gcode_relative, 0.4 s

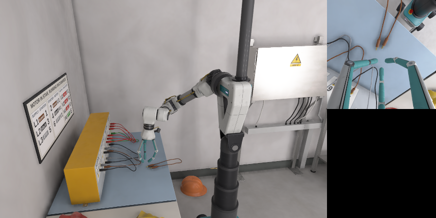R 475 -77 934, 14 2 -99, -14 99 0, 26, tips 0 -19 199, 16 9 199, -17 10 199. Base. Camera 477 1030 1675, -10 -93 -36, -99 11 -3

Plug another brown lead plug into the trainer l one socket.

G91 G1 X-36.4 Y-15.0 Z-30.2 A-0.5 B4.6 C2.4 S25.5
